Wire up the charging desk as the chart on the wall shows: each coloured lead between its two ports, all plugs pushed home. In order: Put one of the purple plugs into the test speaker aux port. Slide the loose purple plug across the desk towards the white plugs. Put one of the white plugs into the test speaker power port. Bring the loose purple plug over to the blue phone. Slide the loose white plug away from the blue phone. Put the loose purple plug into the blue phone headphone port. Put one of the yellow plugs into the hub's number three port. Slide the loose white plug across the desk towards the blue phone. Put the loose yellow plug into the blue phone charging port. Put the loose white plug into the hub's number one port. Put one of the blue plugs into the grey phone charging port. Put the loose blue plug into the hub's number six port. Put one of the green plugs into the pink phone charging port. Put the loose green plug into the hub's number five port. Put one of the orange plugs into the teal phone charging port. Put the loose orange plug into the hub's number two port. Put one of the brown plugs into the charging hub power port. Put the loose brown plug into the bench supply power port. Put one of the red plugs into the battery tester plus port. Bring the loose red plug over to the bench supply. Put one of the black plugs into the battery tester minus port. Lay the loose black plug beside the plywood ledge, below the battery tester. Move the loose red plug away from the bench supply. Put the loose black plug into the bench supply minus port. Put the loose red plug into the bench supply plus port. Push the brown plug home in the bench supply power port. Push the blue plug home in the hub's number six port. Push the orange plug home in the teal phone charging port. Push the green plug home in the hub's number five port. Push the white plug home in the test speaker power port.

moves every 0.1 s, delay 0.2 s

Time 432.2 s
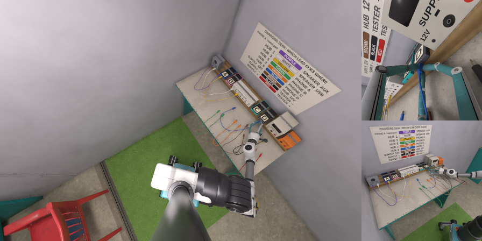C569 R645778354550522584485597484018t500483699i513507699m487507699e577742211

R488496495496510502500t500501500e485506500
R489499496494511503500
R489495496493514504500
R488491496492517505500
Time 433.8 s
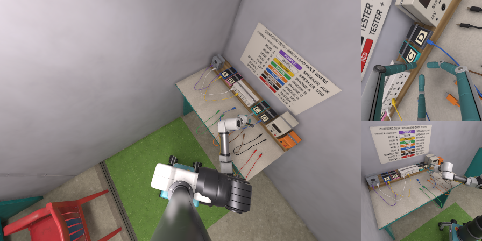C569 R617763362566564540445577467028t500480700i518510700m482510700e557750253

R448502540491501516500
R453505537492501515500
R461506530493501513500
R472505521495501509500
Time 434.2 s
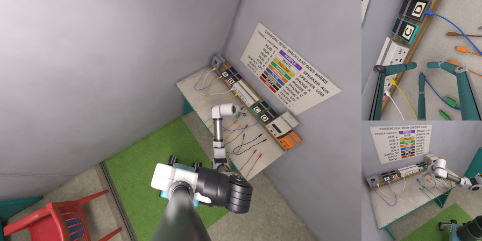C569 R599764375553579530432561460028t500480700i518510700m482510700e549745274

R484504511
hold
R497501500500500501500
R499500499
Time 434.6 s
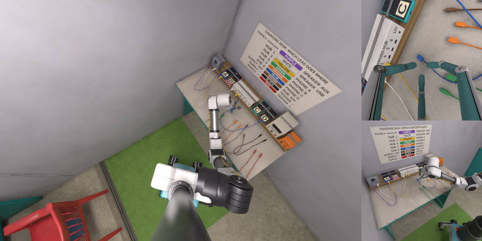C569 R590766381546585525426552458028t500480700i518510700m482510700e546742281

hold
hold
hold
hold
R499501499
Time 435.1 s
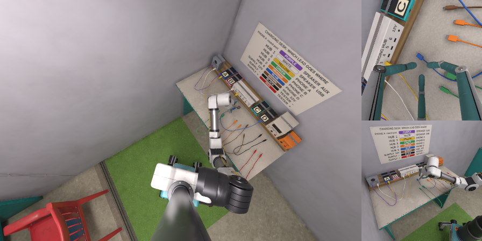C569 R590766381545586525425552458028t500480700i518510700m482510700e546742281

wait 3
R505506502500501500500e500498504
R511512506500502500500
R520521511500504500500
R525527515500504500500
R528532515500504500500
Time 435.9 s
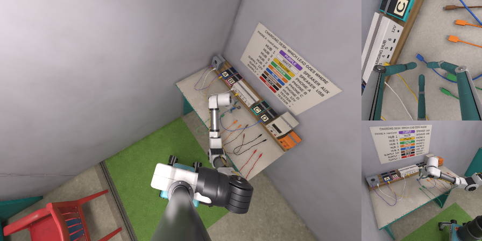C569 R593768382545586524425551459028t500480700i518510700m482510700e547741282

R526534513
R519531509
R510527505
R503519502501500500500
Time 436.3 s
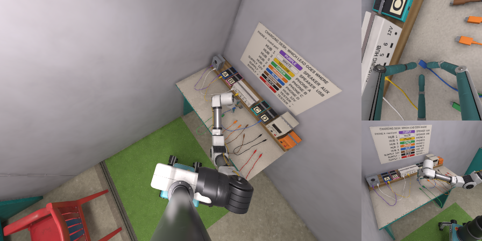C569 R602779387546586522423551462028t500480700i518510700m482510700e551739285

R500512500t500504500i497498500m503498500
R499507499t500506500i495497500m505497500
R499506499t500506500i495498500
Rt500505500i495499500m505499500
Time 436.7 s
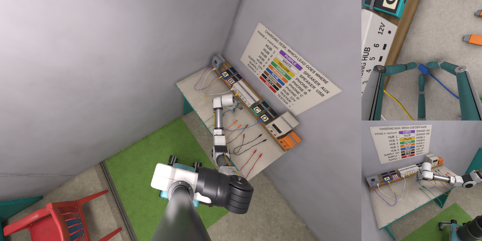C569 R604785389546586522423551463023t500482700i516508700m484508700e552739285

R499505499t500504499i495499499m505499499
Rt500503498i495499498m505499498
R500504499
R500502499
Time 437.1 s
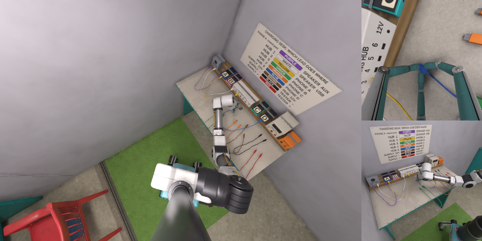C569 R604785389546586523423551463013t500489699i513505699m487505699e552739285

R500499499
R500496499
R500491499
R499485499
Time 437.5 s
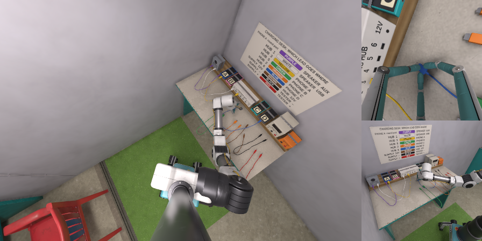C569 R604785388546586522423551462012t500490698i513504698m487504698e552739285

R499481499
R499485499
hold
hold
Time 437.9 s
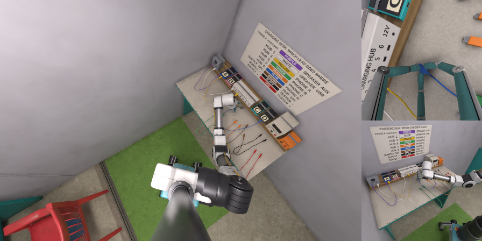C569 R604780388546586523423551462012t500490698i513505698m487505698e552739285

hold
hold
hold
R498500500
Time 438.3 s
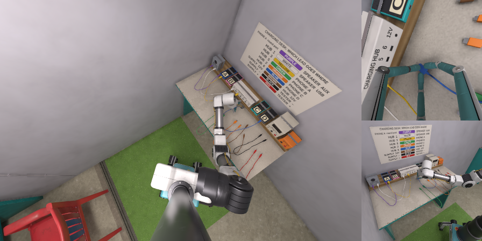C569 R604780388546586522423551462012t500490698i513505698m487505698e552739285

hold
R498499500
hold
hold
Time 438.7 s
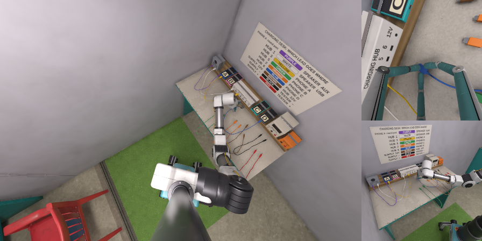C569 R603780388546586522423551462012t500490698i513505698m487505698e552738285

R499488499
R500475500e500494509
R505457502499498501500e504489516
R512448504498497503500
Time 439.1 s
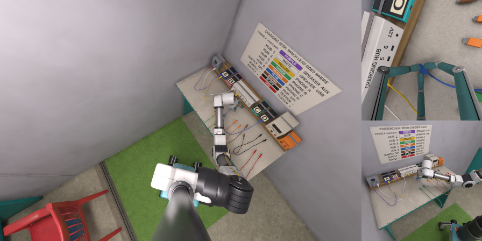C569 R603776388546586522423551462012t500490698i513505698m487505698e552738286

R527449509498496504500
R541458516498495504500
R551473522498495504500
R551485525498496503500
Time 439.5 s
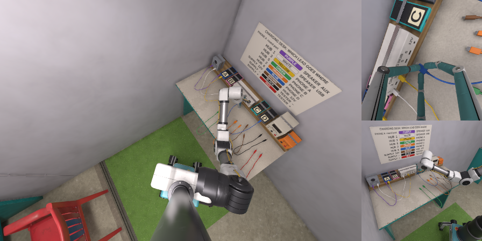C569 R611760391542588523423548458012t500490698i513505698m487505698e557732294

R537494518499497502500
R519497510
hold
hold
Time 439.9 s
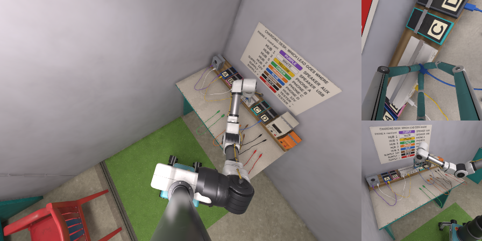C569 R624757398538590522423544454012t500490698i513505698m487505698e566722301

hold
R499500499500500500500
R498502498
R496506497499500501500
R495510497499500502500
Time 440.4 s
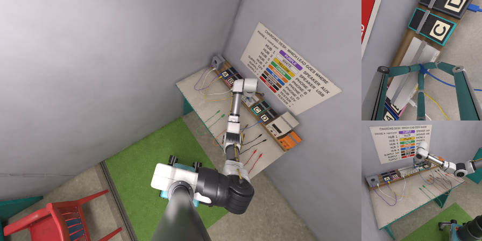C569 R624757398538590523423545454012t500490698i513505698m487505698e566722301

R496512497499500503500
R497510498
R498506498
R497503498t500499500i496501499m504500499
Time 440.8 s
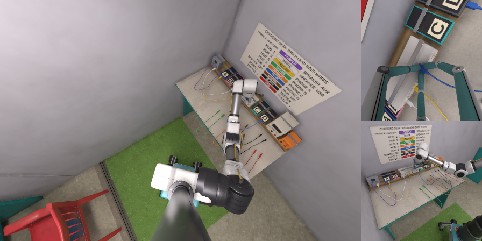C569 R623760398536591522422542454012t500490698i513505698m487505698e566723301

R496503497t500497501i498502500m501502500
R495503497t500492502i503505501m496505501
R494504496t500491501i504506501m495505501
R495505496501500497500t500491501i505505501m495504501
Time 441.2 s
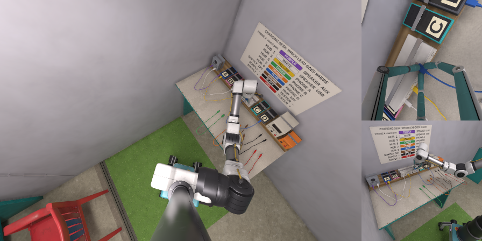C569 R623761397536591522422542454014t500488698i513505699m487505699e565724300

R496505497504500492500i503502500m498502500
R496505497507499487500t500497501i501500500
R496506497509498485500e491523475
R497506497510498484500
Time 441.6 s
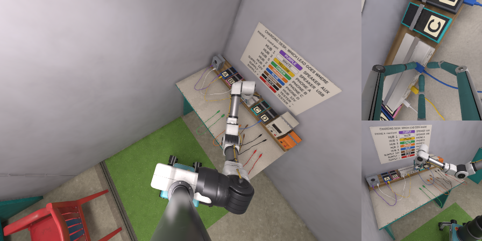C569 R622762396540588524424547455030t500478699i518511699m482511699e564728296

R497506498510498484500
R497505498509499486500t500501500
hold
Rt500502499m500499500
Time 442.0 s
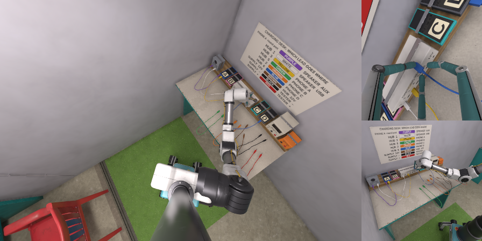C569 R622763397554577534435564459030t500477700i518510699m482511699e562736287

hold
Rt500502499
Rt500502500
hold
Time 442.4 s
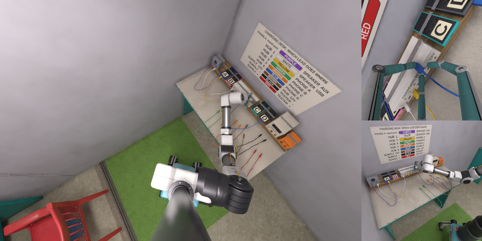C569 R622763397558573537438569461029t500478699i518510699m482510699e561737285

R499501499501500498500t500499500i496498500m504498500
R498503499504500492500
R497505498508500487500i496498500m504498500
R496506498510500484500i496498500m504498500
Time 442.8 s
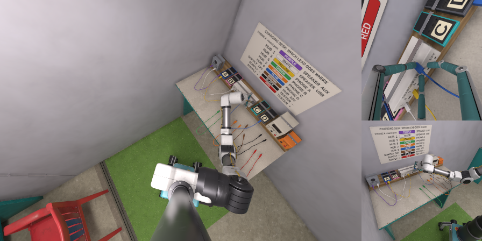C569 R622763397559572537439569462026t500478699i516509699m484509699e561737284

R496506498511500483500i496498500m504498500
R496506499511499483500i496497500m504498500
R496506499509499486500i496497500m504498500
R497504499506499491500i496497500m504498500
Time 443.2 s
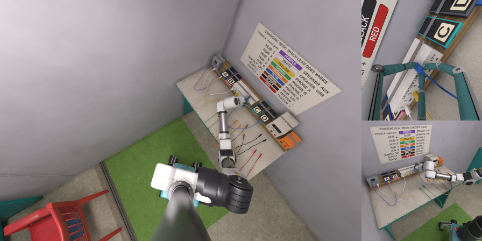C569 R622764397570556544452583470019t500477699i511507699m489506699e561742276

Ri496498500m504498500
Ri496498500m504498500
Ri496498500m504498500
R499498499i499500500m500499500
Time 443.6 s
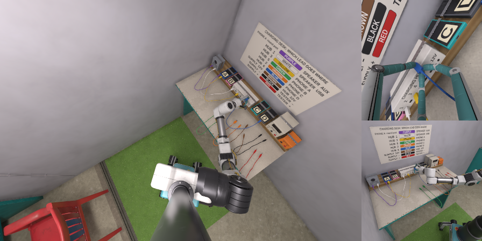C569 R622765397575546548461589475012t500477699i506504700m494504699e562743273

R495497497501500499500t500506499i493496497m506496497
R487497492502500497500t500511497i486492494m513492494
R480505487503500494500t500514496i482490492m518490492
R476517485505500491500
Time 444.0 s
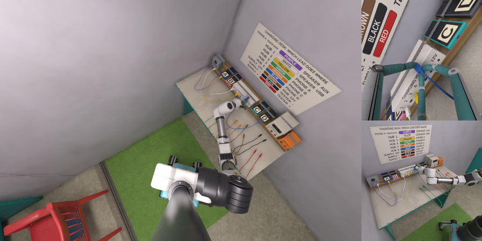C569 R621764397575545548462589476007t500481699i505502699m495502699e561744272

R479529486506500490500t500511497i483492492
R487532491506500491500
R494526495504500494500
R498515498m517492492
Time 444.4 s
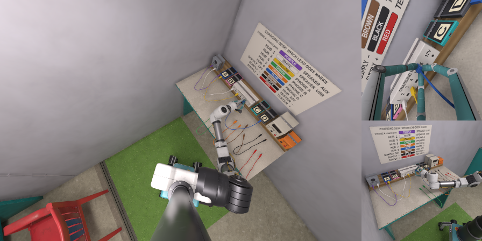C569 R615769392579536550470593481003t500483698i504501699m496500699e560746266

hold
hold
hold
R501505502501506497500
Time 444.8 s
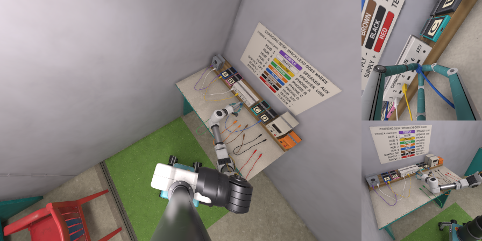C569 R615774392580531551474595483003t500484698i504501699m496501699e560747265

R503509505502511493500t500518493i474486486m526487486
R505510508503513492500t500526490i465481479m535482480
R506507508502511493500t500526490m536481479
R505503505t500525490i464481478
